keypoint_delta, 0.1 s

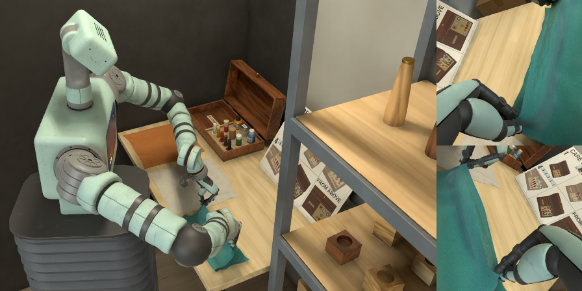R 49 1157 1075, 0 100 0, 50 0 87, 0, tips 7 36 104, 17 36 103, 8 46 107. L -43 1157 1258, -27 96 5, -96 -28 3, 0, tips 13 -35 105, 19 -43 106, 4 -37 104. Base. Camera 1218, 0 59 81, 100 0 0

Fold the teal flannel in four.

R511515505502500499500501500t509528486i498487493m496487494 L510516508501500495501500497t503472485i495522488m500507496 B500500500
